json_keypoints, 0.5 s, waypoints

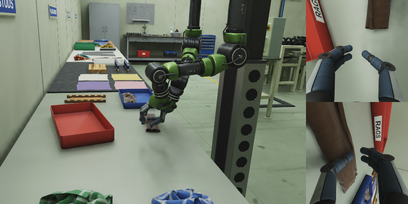R 369 4 862, 82 -13 -55, 54 -9 83, 16, tips 0 -16 146, 12 16 146, -12 16 147. L 409 192 901, 33 -34 -88, -90 17 -41, 22, tips 0 20 146, 12 -19 146, -12 -19 146. Base. Camera 637 1257 1316, -22 -93 -29, -98 21 4
{"right": {"points": [269.9, 19.1, 928.3, 359.2, 5.4, 847.4, 378.5, 2.1, 877.1], "thumb": [0.0, -16.5, 145.6], "index": [11.5, 16.1, 146.2], "middle": [-11.5, 16.3, 146.7]}, "left": {"points": [368.4, 233.1, 1006.6, 389.5, 195.4, 892.7, 427.5, 188.4, 909.8], "thumb": [0.0, 20.3, 145.7], "index": [11.5, -19.1, 146.3], "middle": [-11.5, -19.0, 146.1]}, "base": [0.0, 0.0, 0.000]}

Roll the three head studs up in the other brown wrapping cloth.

{"right": {"points": [265.8, 18.7, 926.7, 353.7, 5.0, 843.4, 376.3, 1.2, 878.5], "thumb": [0.0, -22.0, 147.1], "index": [11.5, 16.4, 146.3], "middle": [-11.5, 16.3, 146.0]}, "left": {"points": [368.5, 233.0, 1006.6, 389.8, 195.3, 892.7, 427.3, 188.4, 909.7], "thumb": [0.0, 20.1, 145.7], "index": [11.5, -18.7, 146.2], "middle": [-11.5, -18.7, 146.0]}, "base": [0.1, -0.1, 0.000]}
